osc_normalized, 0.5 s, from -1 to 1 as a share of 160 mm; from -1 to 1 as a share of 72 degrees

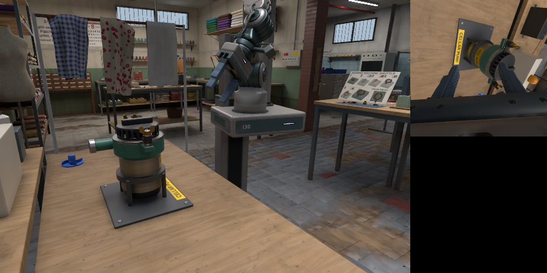R 438 -282 289, 16 -59 -79, 48 -65 59, 64. Base. Camera 1102 -508 355, -93 26 -27, 28 96 -1

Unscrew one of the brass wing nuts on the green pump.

[0.210, -0.698, -0.024, 0.321, -0.185, -0.549, -0.17, 0.000, 0.000, 0.000]
